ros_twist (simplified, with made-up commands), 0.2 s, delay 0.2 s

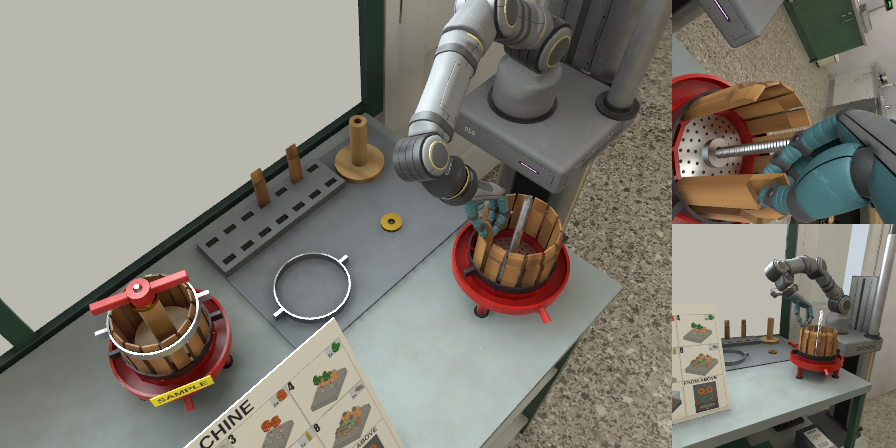R 463 204 199, 10 34 -94, -96 27 0, 1, tips 13 33 105, 20 47 105, 5 46 105. Base. Camera 1014 494 1024, -37 -46 -80, -73 69 -6

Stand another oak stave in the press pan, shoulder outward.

twist: {linear: {x: 0.001, y: 0.000, z: -0.013}, angular: {x: 0.04, y: 0.00, z: 0.00}}
gripper: {position: 0.000}
thumb: {thumb_x: 0.000, thumb_y: 0.000, thumb_z: 0.000}
index: {index_x: 0.000, index_y: 0.000, index_z: 0.000}
middle: {middle_x: 0.000, middle_y: 0.000, middle_z: 0.000}
cmd_vel: {linear: {x: 0.000, y: 0.000}, angular: {z: 0.00}}
